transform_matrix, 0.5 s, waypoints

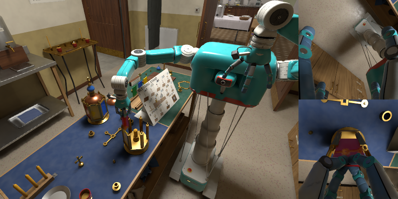R 522 -450 1042, -1 0 -100, -76 64 0, 3, tips 0 -8 123, 8 0 123, 0 8 123, -8 0 123. L 414 66 1358, 0 0 -100, 0 -100 0, 126, tips 0 73 123, 73 0 123, 0 -73 123, -73 0 123. Base. Camera 1020 6 1645, -69 -40 -60, -50 87 -1
right matrix: -0.645 -0.764 -0.008 0.522 -0.764 0.645 -0.001 -0.450 0.006 0.005 -1.000 1.042; gripper: 0.003; thumb: 0.000 -0.008 0.123; index: 0.008 0.000 0.123; middle: 0.000 0.008 0.123; ring: -0.008 0.000 0.123
left matrix: 1.000 0.000 -0.002 0.414 0.000 -1.000 -0.001 0.066 -0.002 0.001 -1.000 1.358; gripper: 0.126; thumb: 0.000 0.073 0.123; index: 0.073 0.000 0.123; middle: 0.000 -0.073 0.123; ring: -0.073 0.000 0.123
base: 0.000 0.000 0.000

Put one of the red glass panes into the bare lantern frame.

right matrix: -0.645 -0.764 -0.006 0.522 -0.764 0.645 -0.002 -0.450 0.005 0.004 -1.000 0.981; gripper: 0.000; thumb: 0.000 0.006 0.114; index: -0.009 0.000 0.111; middle: -0.001 -0.010 0.111; ring: 0.010 0.000 0.111
left matrix: 1.000 0.001 -0.001 0.414 0.001 -1.000 -0.001 0.067 -0.001 0.001 -1.000 1.359
